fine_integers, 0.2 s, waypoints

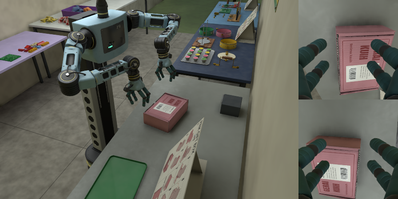R 407 -169 191, 17 0 -98, -98 -3 -17, 59, tips 19 -38 131, 19 37 131, -19 38 131, -19 -38 131. L 399 129 190, 18 0 -98, 98 3 18, 60, tips 19 39 131, 19 -37 131, -19 -38 131, -19 38 131. Base. Camera 1048 -997 919, -47 68 -57, 83 56 -3
40695,-16917,19108,-21630,20947,-1871,5897,1855,-3770,13121,1857,3747,13079,-1857,3755,13096,-1857,-3779,13086,39861,12929,18982,21018,21558,1870,5981,1870,3857,13071,1857,-3743,13112,-1857,-3788,13103,-1857,3778,13129,0,0,0

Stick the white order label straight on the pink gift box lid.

done
